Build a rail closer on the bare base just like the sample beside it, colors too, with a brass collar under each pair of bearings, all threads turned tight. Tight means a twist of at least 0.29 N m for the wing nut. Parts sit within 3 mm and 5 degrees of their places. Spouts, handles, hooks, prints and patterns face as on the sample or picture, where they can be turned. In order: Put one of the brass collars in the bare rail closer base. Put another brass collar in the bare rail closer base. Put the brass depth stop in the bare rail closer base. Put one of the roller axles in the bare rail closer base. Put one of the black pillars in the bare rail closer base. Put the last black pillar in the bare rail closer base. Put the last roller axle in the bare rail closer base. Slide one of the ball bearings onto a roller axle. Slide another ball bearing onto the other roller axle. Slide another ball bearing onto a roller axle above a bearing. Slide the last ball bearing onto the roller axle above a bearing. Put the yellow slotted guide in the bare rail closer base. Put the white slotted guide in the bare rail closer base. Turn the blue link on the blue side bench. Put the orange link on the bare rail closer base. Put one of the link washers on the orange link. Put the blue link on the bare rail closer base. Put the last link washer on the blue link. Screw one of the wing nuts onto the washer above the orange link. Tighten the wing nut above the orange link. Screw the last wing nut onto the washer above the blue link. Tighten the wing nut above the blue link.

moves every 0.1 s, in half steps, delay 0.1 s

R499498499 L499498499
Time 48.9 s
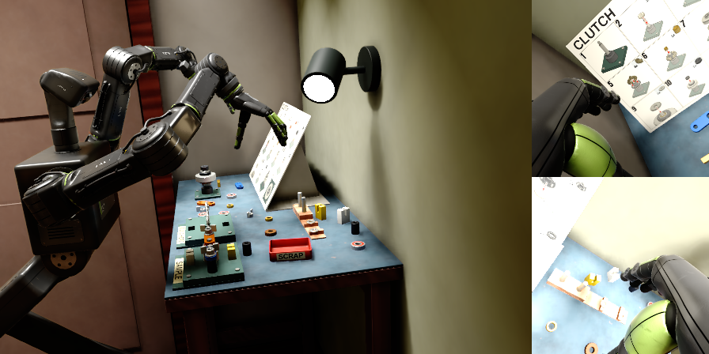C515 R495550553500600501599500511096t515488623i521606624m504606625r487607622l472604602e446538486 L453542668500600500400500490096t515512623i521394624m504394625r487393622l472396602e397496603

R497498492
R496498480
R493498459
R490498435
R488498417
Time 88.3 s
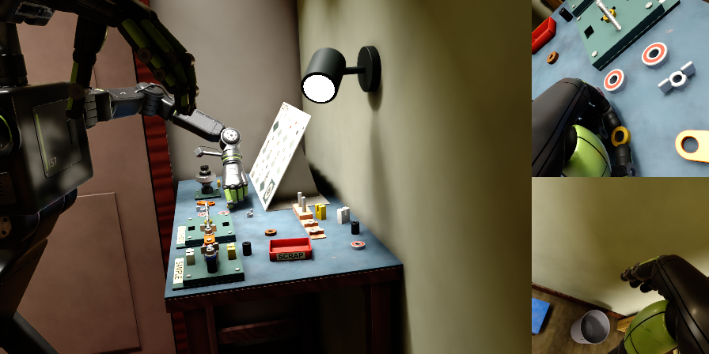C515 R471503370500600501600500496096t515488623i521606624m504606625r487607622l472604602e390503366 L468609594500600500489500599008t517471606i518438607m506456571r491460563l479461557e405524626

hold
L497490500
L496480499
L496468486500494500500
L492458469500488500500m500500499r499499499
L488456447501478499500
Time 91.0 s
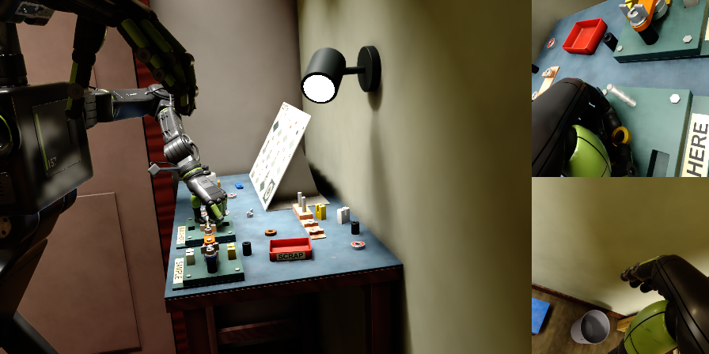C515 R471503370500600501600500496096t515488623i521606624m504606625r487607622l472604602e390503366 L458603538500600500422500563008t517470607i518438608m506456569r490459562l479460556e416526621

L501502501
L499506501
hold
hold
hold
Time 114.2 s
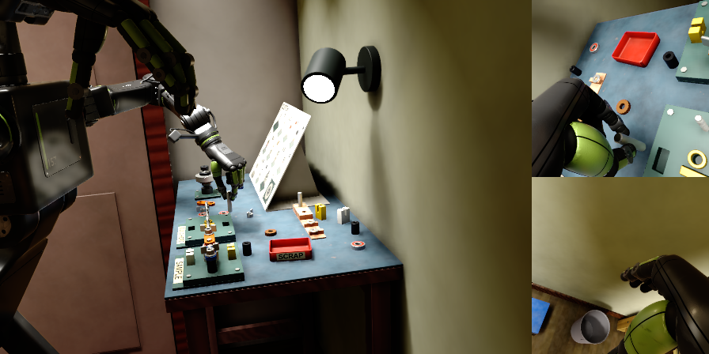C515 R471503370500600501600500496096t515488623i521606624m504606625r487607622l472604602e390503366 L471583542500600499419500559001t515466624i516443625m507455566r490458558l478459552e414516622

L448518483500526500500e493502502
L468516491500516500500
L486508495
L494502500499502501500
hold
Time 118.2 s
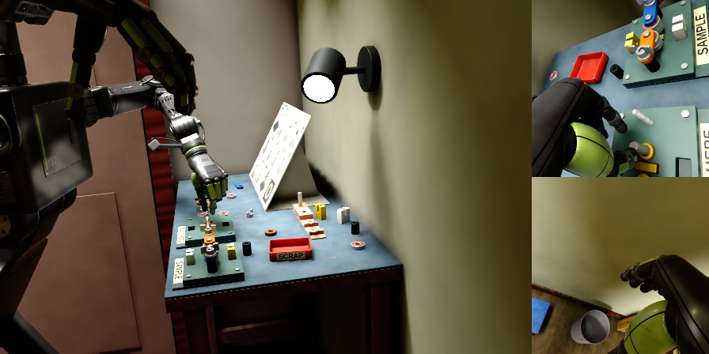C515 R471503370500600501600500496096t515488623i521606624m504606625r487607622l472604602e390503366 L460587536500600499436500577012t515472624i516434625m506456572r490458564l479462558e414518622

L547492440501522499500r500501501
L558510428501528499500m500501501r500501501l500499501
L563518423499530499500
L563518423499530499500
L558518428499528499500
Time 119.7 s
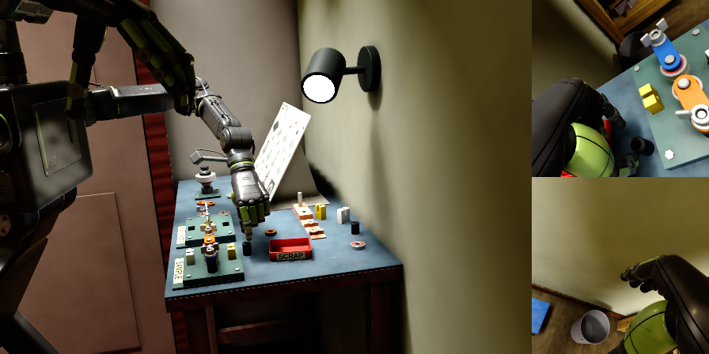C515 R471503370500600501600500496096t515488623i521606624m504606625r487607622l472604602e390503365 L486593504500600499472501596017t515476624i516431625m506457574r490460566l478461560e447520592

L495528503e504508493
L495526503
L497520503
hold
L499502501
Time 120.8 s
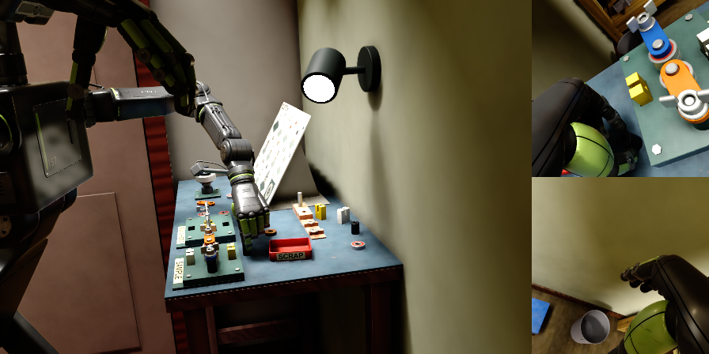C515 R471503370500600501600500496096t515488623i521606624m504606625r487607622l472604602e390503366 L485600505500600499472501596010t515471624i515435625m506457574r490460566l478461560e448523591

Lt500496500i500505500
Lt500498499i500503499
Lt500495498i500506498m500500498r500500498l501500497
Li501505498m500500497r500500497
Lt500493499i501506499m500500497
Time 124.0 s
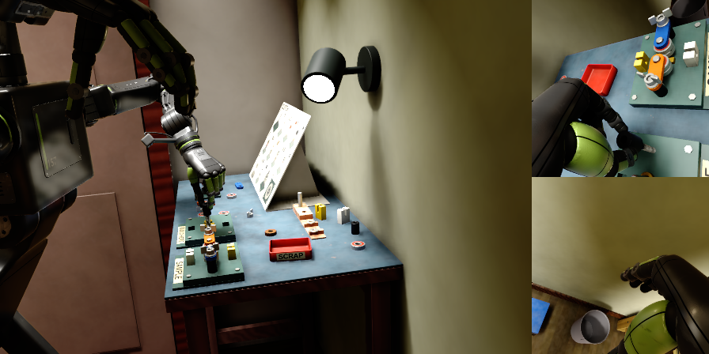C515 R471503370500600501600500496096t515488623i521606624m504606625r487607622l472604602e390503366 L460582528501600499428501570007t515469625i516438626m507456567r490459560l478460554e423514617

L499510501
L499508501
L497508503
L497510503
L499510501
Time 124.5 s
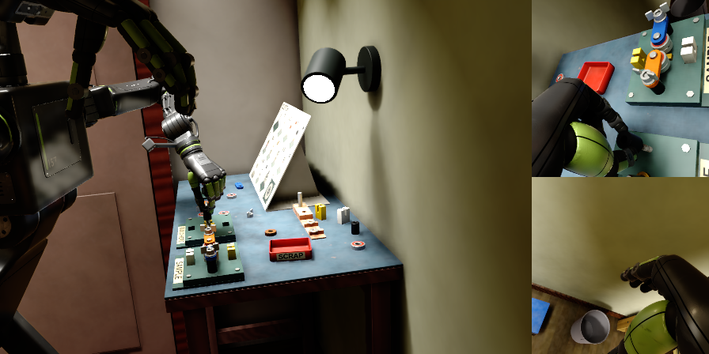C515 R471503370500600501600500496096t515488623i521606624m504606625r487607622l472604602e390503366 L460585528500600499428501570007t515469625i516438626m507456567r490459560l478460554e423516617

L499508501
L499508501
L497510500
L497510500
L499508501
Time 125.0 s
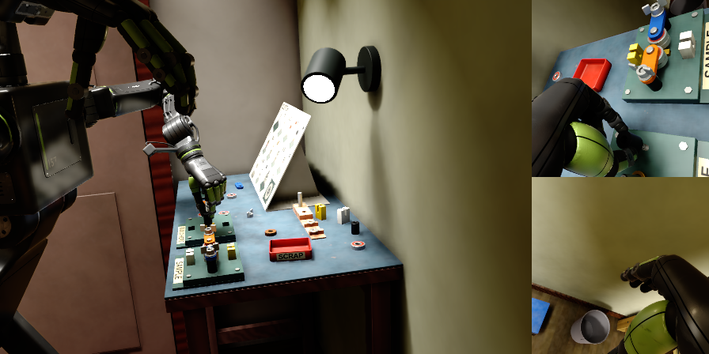C515 R471503370500600501600500496096t515488623i521606624m504606625r487607622l472604602e390503366 L460588528500600499428501570007t515469625i516438626m507456567r490459560l478460554e424518616

L497508503
L497510503
L499510501
L499508501t502493498i501506498r500499499l500500499
L499508501
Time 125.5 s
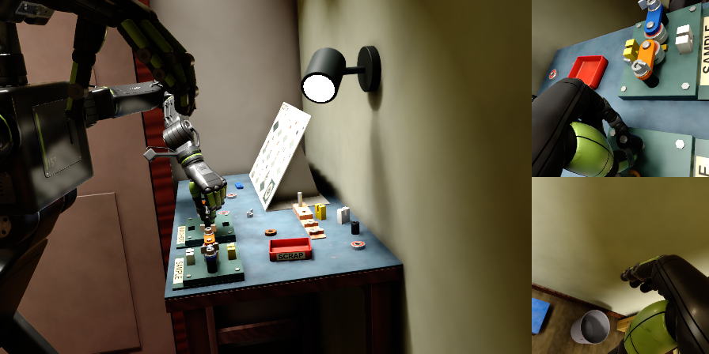C515 R471503370500600501600500496096t515488623i521606624m504606625r487607622l472604602e390503366 L460591528500600499428501570007t515469625i516438626m507456567r490459560l478460554e424519616

L497510503
L497510503
L499510501e505500497
L499510501
L499506501t499494498
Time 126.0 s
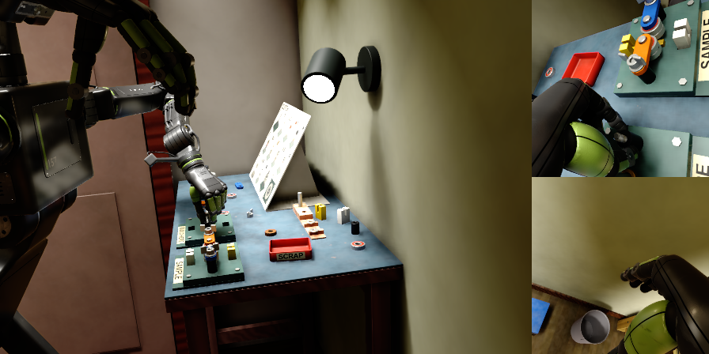C515 R471503370500600501600500496096t515488623i521606624m504606625r487607622l472604602e390503366 L460595528500600499428501570007t516469624i516438626m507456567r490458559l478460553e425521616

hold
hold
hold
Lt500497499i500503499
Lt501500500i500499500
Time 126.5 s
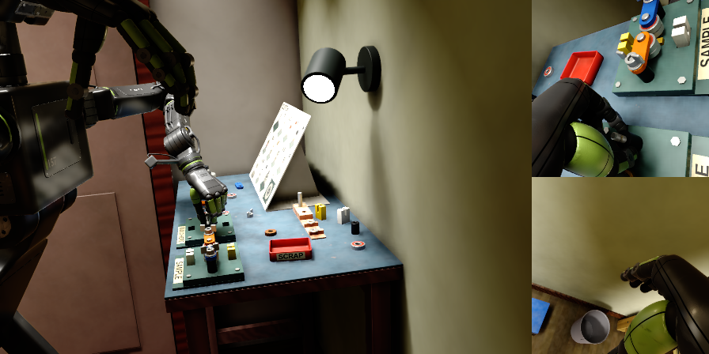C515 R471503370500600501600500496096t515488623i521606624m504606625r487607622l472604602e390503366 L460595528500600499428501570007t515469624i516438625m507456567r490458559l478460553e425521616

Lt501502500i500498500
Lt500504500i500496500
hold
Li500497500m500500501r500500501l500500501
Lm500500502r500500502l500500502
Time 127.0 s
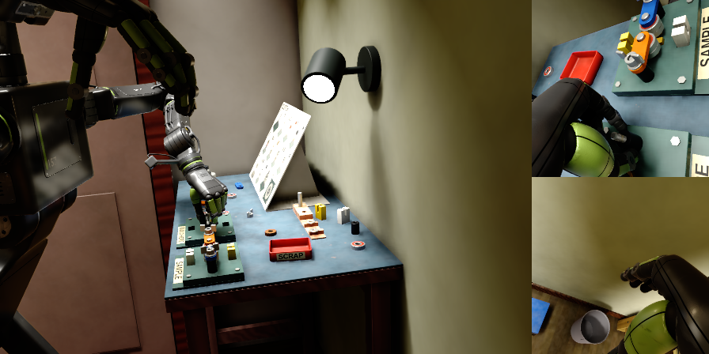C515 R471503370500600501600500496096t515488623i521606624m504606625r487607622l472604602e390503366 L460596528500600499428501570013t516473624i516434625m507456567r490458559l478460553e425521616

Lr500499503
L497494500i499499500m500500502r500499503
L497484500m500500502r500500502l500500502
L501470501501500499500t500502500i500498500m500500502r500500502
L509458502503502497500m500500502
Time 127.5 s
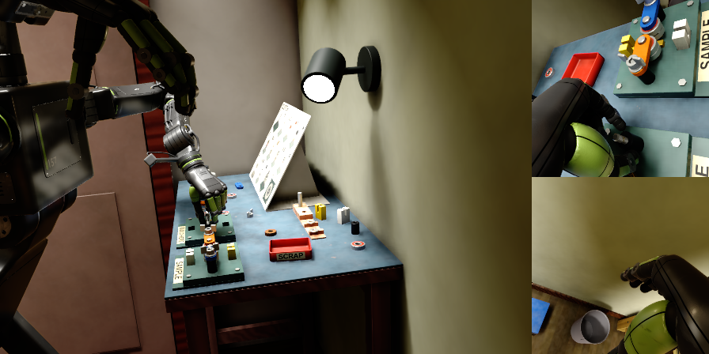C515 R471503370500600501600500496096t515488623i521606624m504606625r487607622l472604602e390503366 L460594527500600500428501570015t515474624i515432625m507456570r490458563l478460556e425520616

L523458501504504493500i500499500m500500502r500500502l501500502
L544464502504506490500m500500502r500501501
L568478499505510488500m500500502r500501501e524478479
L588494498506514487500l500501501e534478474
L598504498507516483500m500500502r500501501e539488465
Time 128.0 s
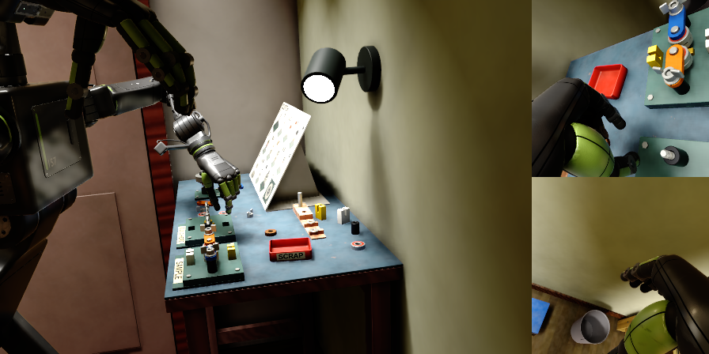C515 R471503370500600501600500496096t515488623i521606624m504606625r487607622l472604602e390503366 L472585527509600503433504574017t515475624i515431625m507456573r490459565l478460559e427514614

L599506500507516483500e538494467
L599508500509516484500r500501501e540492461
L601506501507516483500e542488452
L601508501509516484500l501500500
L601504501509516484500e540504452
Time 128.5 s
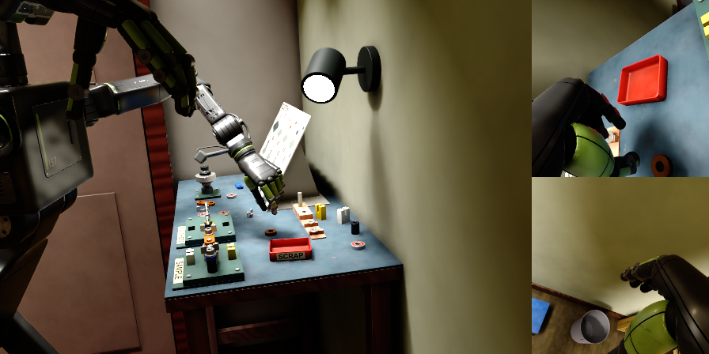C515 R471503370500600501600500496096t515488623i521606624m504606625r487607622l472604602e390503366 L501588527525597509446506584017t515475624i515431625m507456574r490460566l478461559e438511603

L600504498509516484500e538514451
L599510500509518487500e538520445
L601510501510518485500
L602504500510518485500
L595508501510518485500
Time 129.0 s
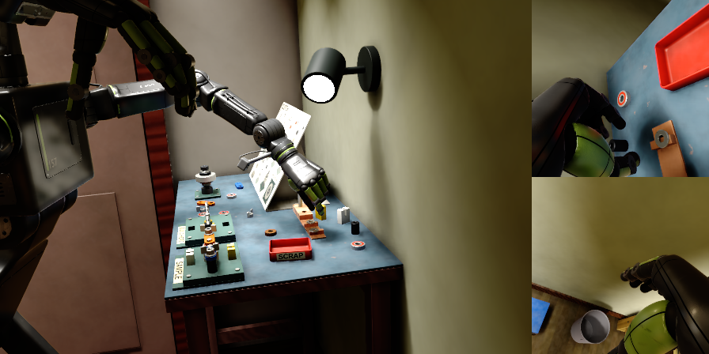C515 R471503370500600501600500496096t515488623i521606624m504606625r487607622l472604602e390504366 L530589526539591513460504592017t515475624i515431625m507456574r490460566l479461559e449515589

L587512502509516487500
L570514503508512491500
L547514501505508494500
L526510501504506496500
L507504504
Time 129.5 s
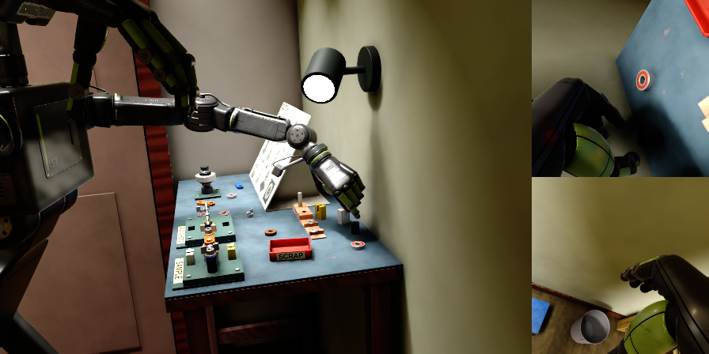C515 R471503370500600501600500496096t515488623i521606624m504606625r487607622l472604602e390504366 L550593526548587514471501596017t515475624i515431625m507456574r490460566l479461559e455531572

hold
hold
hold
hold
hold
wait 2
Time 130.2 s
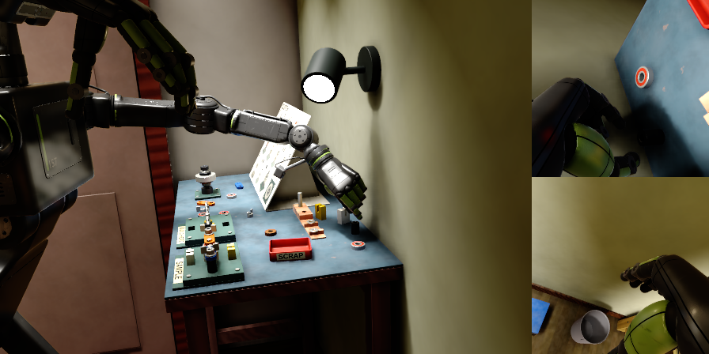C515 R471503370500600501600500496096t515488623i521606624m504606625r487607622l472604602e390504366 L551593526548586514472500596017t515475624i515431625m507456574r490460566l479461559e455533570

L497502500
L497510500
L496520499
L497526500
L497526500
L497520503
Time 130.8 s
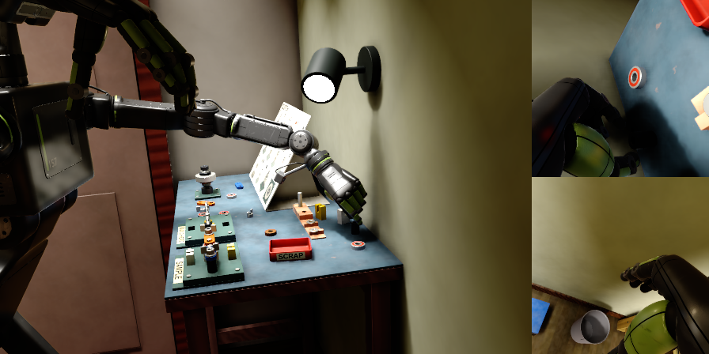C515 R471503370500600501600500496096t515488623i521606624m504606625r487607622l472604602e390504366 L551597525548586514472500596017t515475624i515431625m507456574r490460566l479461559e455536568

L497508500
hold
hold
Lt500496500i500505500
hold
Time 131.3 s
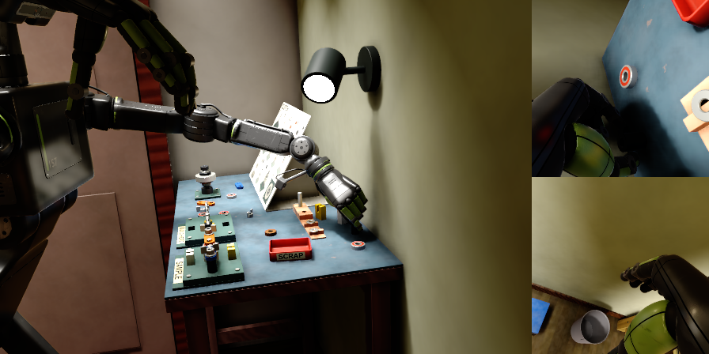C515 R471503370500600501600500496096t515488623i521606624m504606625r487607622l472604602e390504366 L551600525548586514472500596017t515475624i515431625m507456574r490460566l479461559e455538567

Lt500496500i500505500
Lt499496500i500505500
Li500505500
Lt500496500i501506500
Lt500499500i500503499
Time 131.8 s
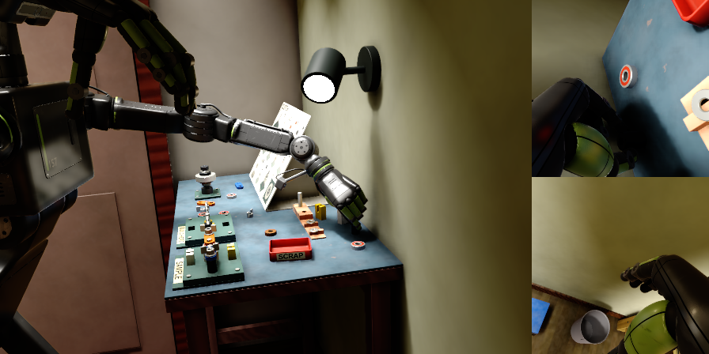C515 R471503370500600501600500496096t515488623i521606624m504606625r487607622l472604602e390504366 L551600525548586514472500596009t515471624i515438626m507456574r490460566l479461559e455538567

Lt501494499i501506498m500500498r500500498l500500499
Lt501494498m500500497r500500497l500500497
Lt501492498i501506498
Lm500500497r500500497l501500497
Lm500500497r500500497
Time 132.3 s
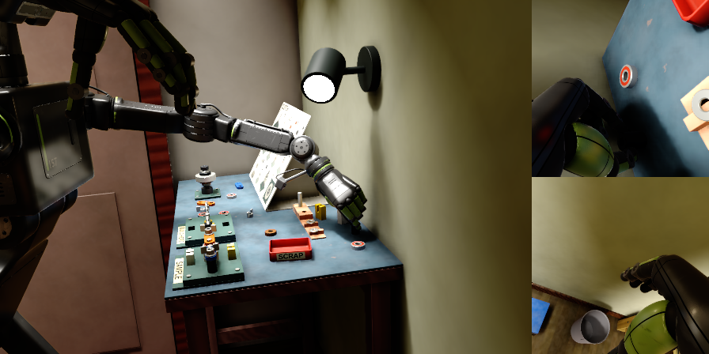C515 R471503370500600501600500496096t515488623i521606624m504606625r487607622l472604602e390504366 L551600525548586514472500596007t515470624i516439625m507456572r490460563l479461557e455538567

Lm500500497l500499498
L496496502
L495490503i501507499m500500497r500499498l500499499
L489482506500504500500e499484513
L472474513500510500500
L453470520499516499500
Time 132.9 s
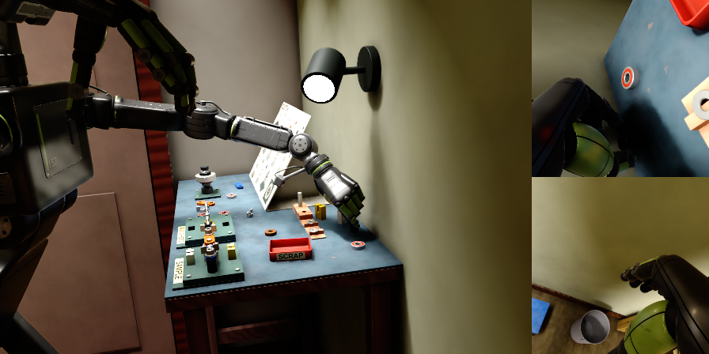C515 R471503370500600501600500496096t515488623i521606624m504606625r487607622l472604602e390503366 L549598526549586513474500597007t515470624i516439626m507456566r490459559l479459554e455536569

L431472527497524500500
L417474531499532501500
L409476534500536500500e458490583
L406480534500536500500e452494578
L406480534499536501500e452496569
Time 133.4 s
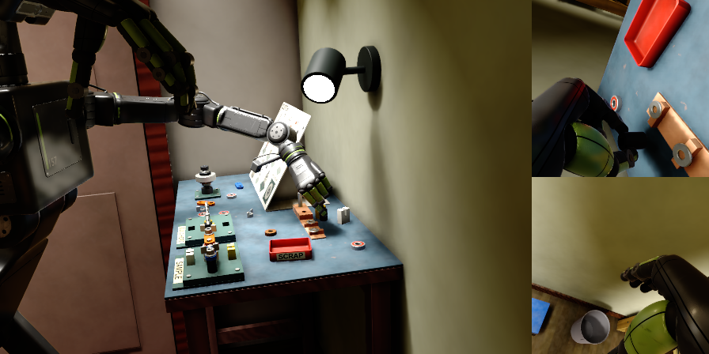C515 R471503370500600501600500496096t515488623i521606624m504606625r487607622l472604602e390503366 L529592533551586500500500600007t515470624i516439626m507456566r490459559l479459554e446531592

L406482534499538501500e450498563
L407480535499538501500e447498557
L406482537499538501500e451496550
L406482537500538500500
L407482535500536500500
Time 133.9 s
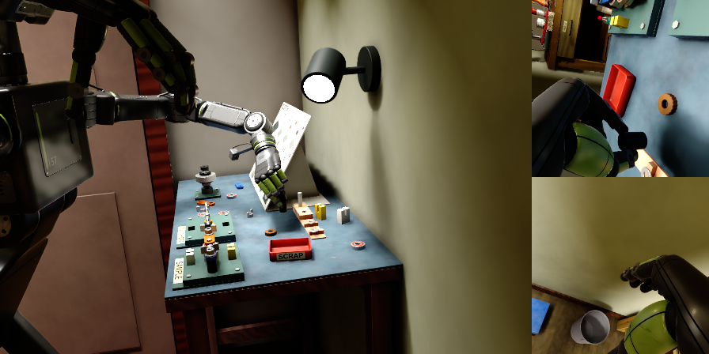C515 R471503370500600501600500496096t515488623i521606624m504606625r487607622l472604602e390503365 L504588541548586483534500594007t515470624i516439626m507456566r490459559l479459554e432530609

L409480534500536503500
L407482533500538503500
L407482535499538501500
L407482535499538501500
L409482534500538500500e453480525
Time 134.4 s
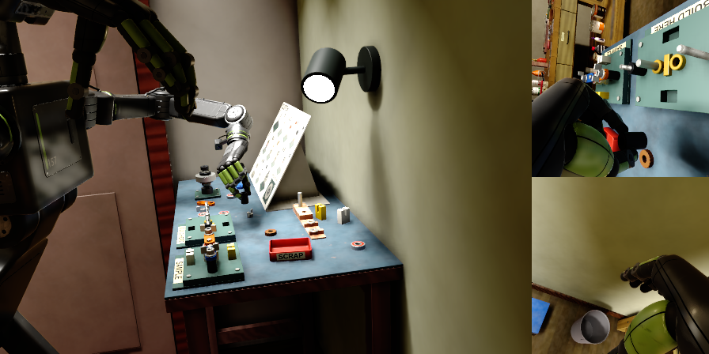C515 R471503370500600501600500496096t515488623i521606624m504606625r487607622l472604602e390503366 L479583550539586468563500578007t515470624i516439626m507456566r490459559l479459554e417528620

L410482532500536500500
L417488531499532501500
L429496526500528503500
L450502517501522501500
L471506512500514500500
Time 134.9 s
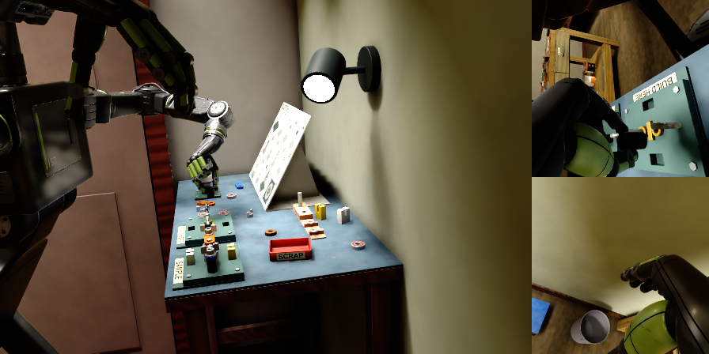C515 R471503370500600501600500496096t515488623i521606624m504606625r487607622l472604602e390503366 L457580557528586458583500556007t515470624i516439626m507456566r490459559l479459554e405525626

L486506506
hold
L497498500
hold
L497498500
L497502500
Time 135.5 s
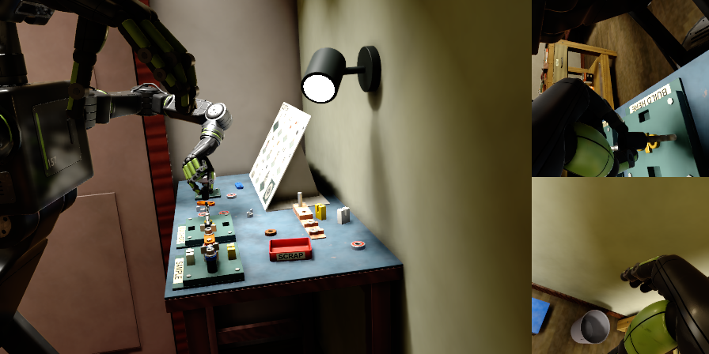C515 R471503370500600501600500496096t515488623i521606624m504606625r487607622l472604602e390503366 L455581558526586457585500552007t515470624i516439626m507456566r490459559l479459554e403525627

L496508499
L497510500
L497508500
L499508501
L499510501
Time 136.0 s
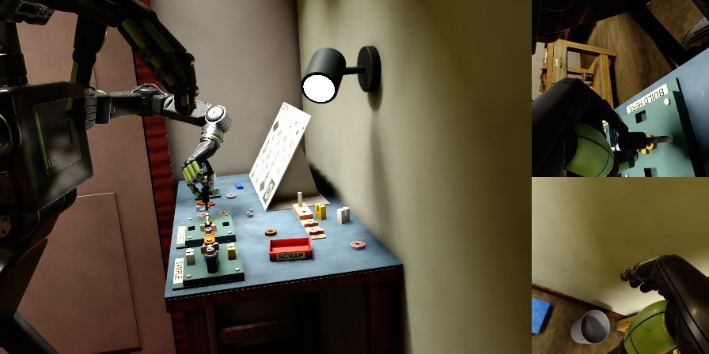C515 R471503370500600501600500496096t515488623i521606624m504606625r487607622l472604602e390503366 L454584558526586457585500553007t515470624i516439626m507456566r490459559l479459554e403525627

L497510500
L499508499
L497508500
L497510500
L499510501
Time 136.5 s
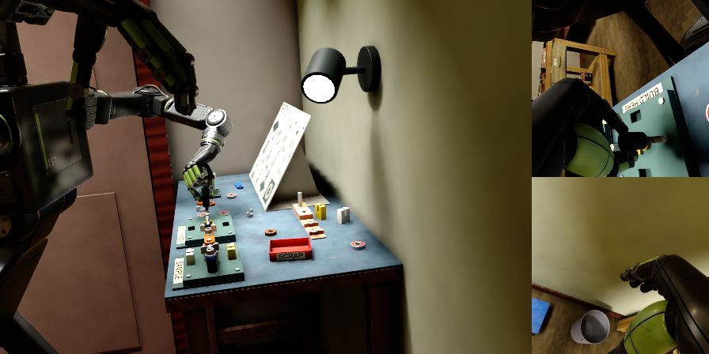C515 R471503370500600501600500496096t515488623i521606624m504606625r487607622l472604602e390503366 L454587558526586457585500553007t515470624i516439626m507456566r490459559l479459554e403526626

L499508501
L497508500
L497510500
L497510500
L497510500
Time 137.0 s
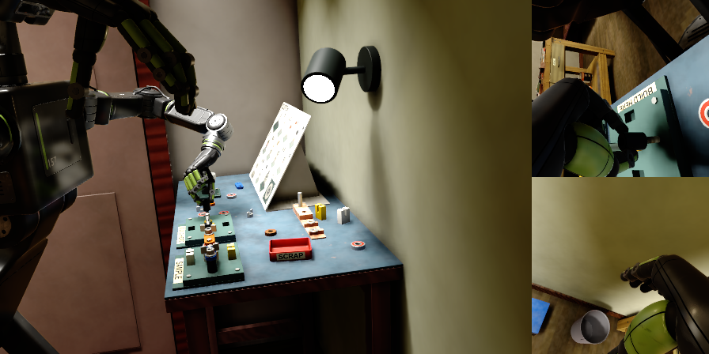C515 R471503370500600501600500496096t515488623i521606624m504606625r487607622l472604602e390503366 L454590558527586457585500553007t515470624i516439626m507456566r490459559l479459554e404527626

L497508500
L497508500
L497510500
L497510500
L497508500
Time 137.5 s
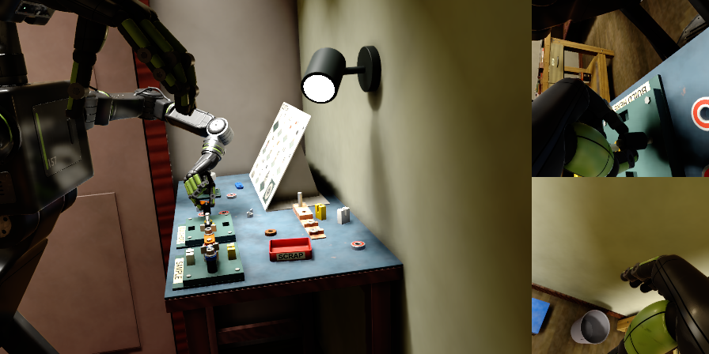C515 R471503370500600501600500496096t515488623i521606624m504606625r487607622l472604602e390503366 L454593558526586457585500552008t515470624i516440626m507456566r490459559l479459554e404528626

L497508500
L497510500
L497510500
hold
hold
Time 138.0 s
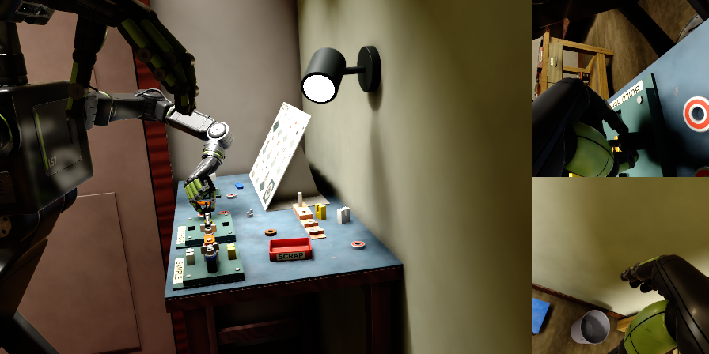C515 R471503370500600501600500496096t515488623i521606624m504606625r487607622l472604602e390503366 L454596558526586457585500553008t515470624i516440626m507456566r490459559l479459554e405529626

L497498500
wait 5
Lt500497499i500503499
Lt500499500i500500501
Lt500502500i500498500
Lt500504500i500496500
L500498500t500506500i499491499m500500502r500500502l500500501
Li499493499m500501505l500501503
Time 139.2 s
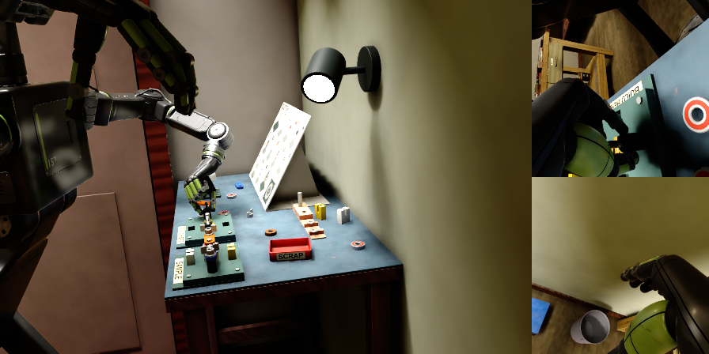C515 R471503370500600501600500496096t515488623i521606624m504606625r487607622l472604602e390503366 L454596558526586457585500553011t515473625i516438626m507456566r490459559l479459554e405529626

Lt500499500i499497500l501502503
Lm499500505r500500502l501501503
L499494501i500501500m499500502r500500502
L499486501m500500502r500500502l500500502
L500472500500498500500t500497500i500503500m500500502r500501503l500500502
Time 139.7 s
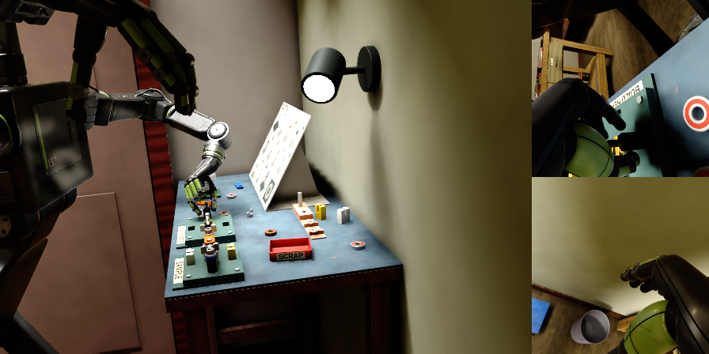C515 R471503370500600501600500496096t515488623i521606624m504606625r487607622l472604602e390503366 L454595558526586457585500553015t515475625i515432626m506457572r490459563l479461558e405528626

L504460501500494500500i500502500r500500502
L516456506500484500500r500500502
L532458509500470500500
L550466510500452500500
L564478512500438500500
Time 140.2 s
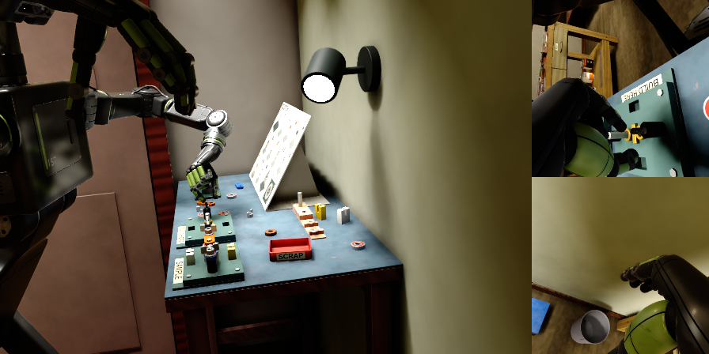C515 R471503370500600501600500496096t515488623i521606624m504606625r487607622l472604602e390503366 L459586559531587461578500563011t515472625i515434626m506457574r490460566l479461560e402526627

L574486513500428500500
L579488514500424500500
L582490514500424500500
L583488512501424499500
L580488512501426499500e524490494
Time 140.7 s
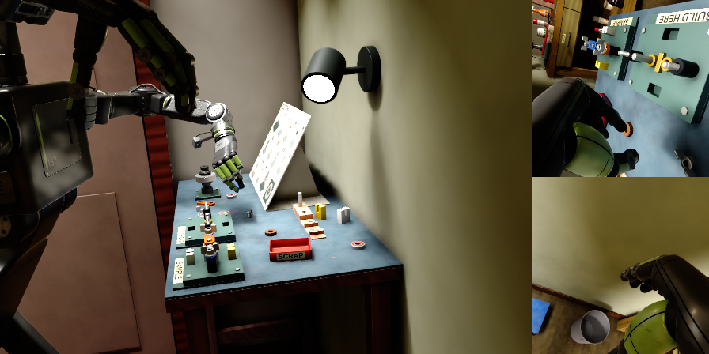C515 R471503370500600501600500496096t515488623i521606624m504606625r487607622l472604602e390503366 L480582563548587488523501597011t515472625i515434626m506457574r490460566l479461560e401525627

L576490511501430499500e533490489
L574490510501432499500
L574490510501434499500
L576490511501434499500e555516474
L577494512503432497500e560524468
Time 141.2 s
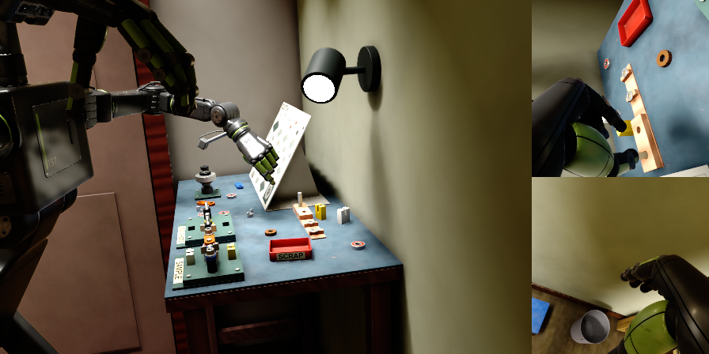C515 R471503370500600501600500496096t515488623i521606624m504606625r487607622l472604602e390503366 L501579567544587519460500592011t515472625i515434626m506457574r490460566l479461560e411524624

L574500513503434497500
L561508509501446499500
L543522509501462499500
L522530506501478499500
L506530502501490499500
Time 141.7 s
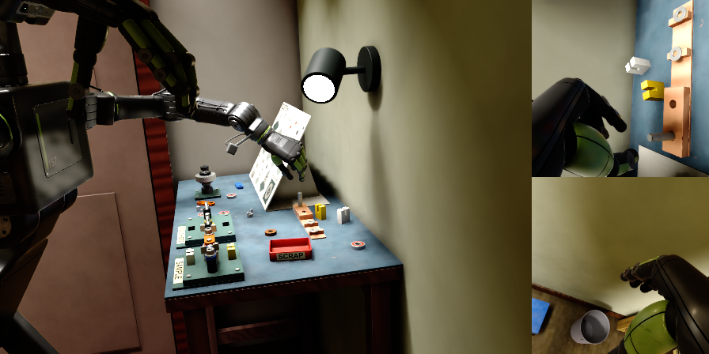C515 R471503370500600501600500496096t515488623i521606624m504606625r487607622l472604602e390503366 L518581570529587539420500560011t515472625i515434626m506457574r490460566l479461560e426530614

L500518503
hold
hold
hold
L500506500
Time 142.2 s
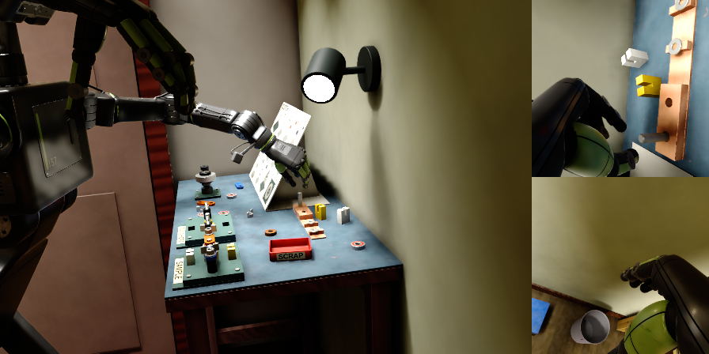C515 R471503370500600501600500496096t515488623i521606624m504606625r487607622l472604602e390503366 L519586570528587541417500556011t515472625i515434626m506457574r490460566l479461560e428532613

L501514501
L500526503
L500536503
L499536501
L497526500501500499500
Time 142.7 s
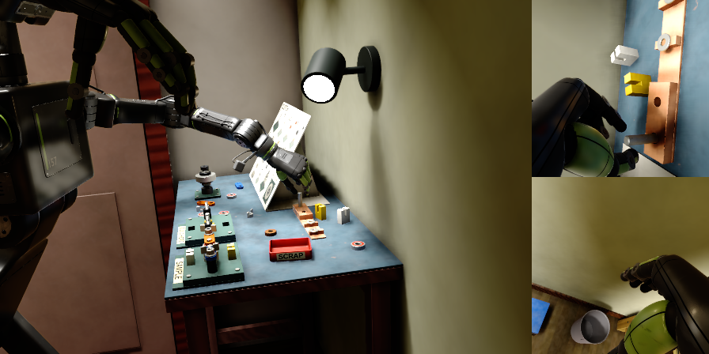C515 R471503370500600501600500496096t515488623i521606624m504606625r487607622l472604602e390503366 L520592570528587541417500556011t515472625i515434626m506457574r490460566l479461560e428534612

L497514500
hold
hold
Lt500495500i501507500
hold
Lt500495500i501507500
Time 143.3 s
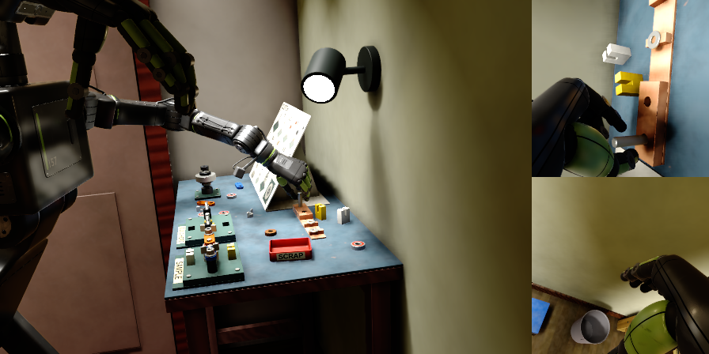C515 R471503370500600501600500496096t515488623i521606624m504606625r487607622l472604602e390503366 L520595570528587541417500556010t515471625i515435626m506457574r490460566l479461560e428536611

Lt500495500i501507500
Lt500495500i501507500
Lt500498499i500503499
Lt501494498i501507497m500500499r500500499l500500499
Lt501492497i501507496m500500497r500500497l500500497
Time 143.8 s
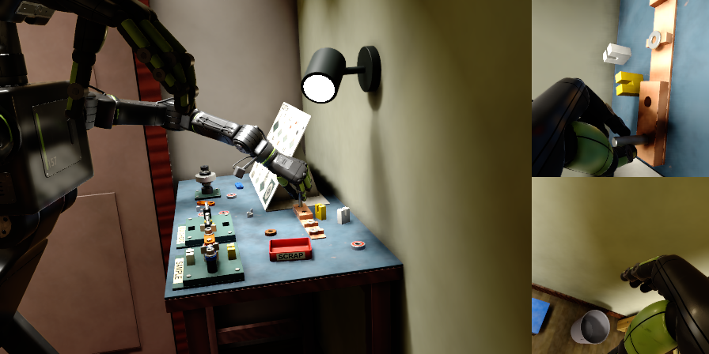C515 R471503370500600501600500496096t515488623i521606624m504606625r487607622l472604602e390503366 L520595570528587541417500556002t515466625i516443627m506457574r490460566l479461560e428536611

Lt501490497i501508497l501500497
Lm500500497r500500497
Lt500492498m500500497r500500497l501499498
hold
Lt501492498m500500497r500500497l500500498
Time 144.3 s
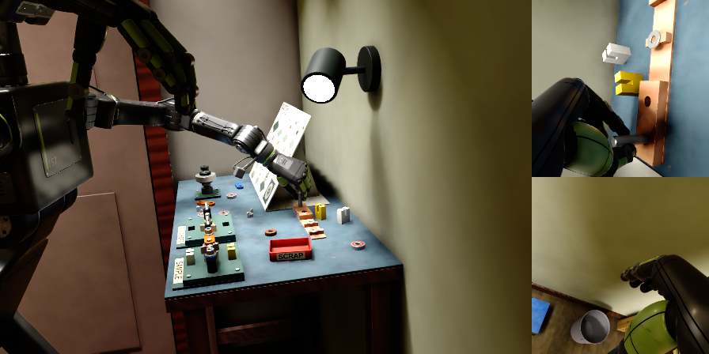C515 R471503370500600501600500496096t515488623i521606624m504606625r487607622l472604602e390503366 L520595570528587541417500556000t515465624i516443626m506456570r490460562l479461556e428536611

L499496501m500500497r500499498l500500498
L499488501
L499476501
L497456500m500499498r499499499l500499499
L496440499500502500500
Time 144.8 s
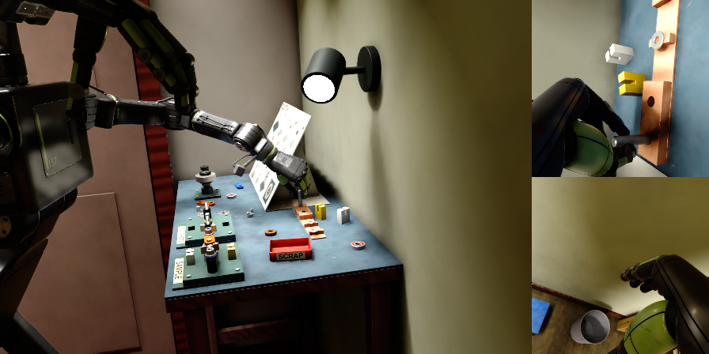C515 R471503370500600501600500496096t515488623i521606624m504606625r487607622l472604602e390503366 L520593570528587541417500556001t515465625i516443626m506456567r491459559l479460554e428535611

L483440495500512500500e491468513
L467450492500526500500
L443468486499544501500
L422484479499558501500
L412498476499568501500
